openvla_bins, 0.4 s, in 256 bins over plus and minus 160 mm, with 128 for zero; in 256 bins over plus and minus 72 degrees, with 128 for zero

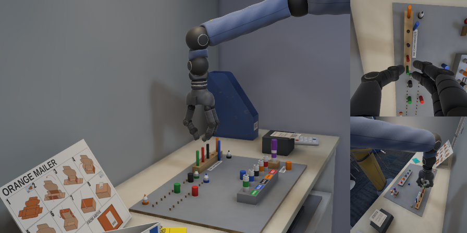R 99 70 1708, 6 98 19, 87 5 -49, 17, tips 0 -21 176, 15 20 178, -15 19 178. Base. Camera 603, -3 -97 -23

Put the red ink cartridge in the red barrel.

128 135 131 128 125 126 28 128 128 128 128 128 128 128 128 128 128 128 128
